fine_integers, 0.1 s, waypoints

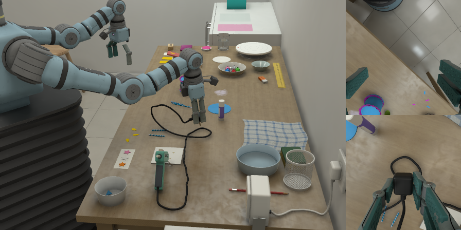R 572 -266 87, 17 5 -98, -42 -90 -12, 35. L 552 212 169, 0 0 -100, 0 100 0, 120. Camera -310 -1298 802, 53 71 -46, 79 -61 -3
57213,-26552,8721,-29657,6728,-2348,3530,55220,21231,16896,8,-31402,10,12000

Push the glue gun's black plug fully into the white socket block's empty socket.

56316,-30291,14896,-28083,9408,-5403,17,55240,21199,16904,9,-31420,-4,12000
